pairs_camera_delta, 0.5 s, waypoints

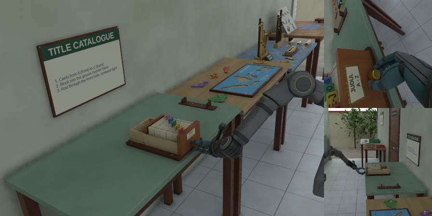R 136 148 1256, -82 -17 55, 41 51 76, 28, tips 12 19 104, 20 60 105, 5 59 105. Base. Camera 677, -7 -92 -39

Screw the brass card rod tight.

position x=+0 y=+0 z=+0 rotation rx=+55.0 ry=+11.1 rz=-37.0 grip=+2 thumb thumb_x=+0 thumb_y=+0 thumb_z=+0 index index_x=-1 index_y=+0 index_z=+0 middle middle_x=+1 middle_y=+1 middle_z=+0 | base forward=+0 left=+0 turn_left=+0.0
